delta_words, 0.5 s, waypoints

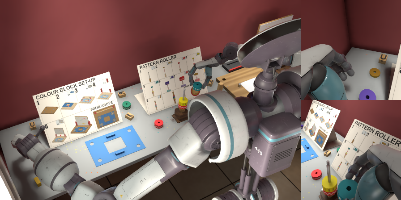R 289 1252 1430, -20 91 -37, -89 -1 46, 41, tips 22 26 153, 34 89 155, 9 86 154. L -556 1356 1057, 14 91 39, 93 1 -36, 68, tips 21 -14 153, 33 -102 155, 9 -102 154. Base. Camera 1467, 1 70 72, 100 -2 0

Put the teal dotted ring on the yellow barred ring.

R left 71 up 54 near 44 cw 8 close 15t502518497i498491498m500492498 L open 1t500500500i500500500m500499500 B500500500
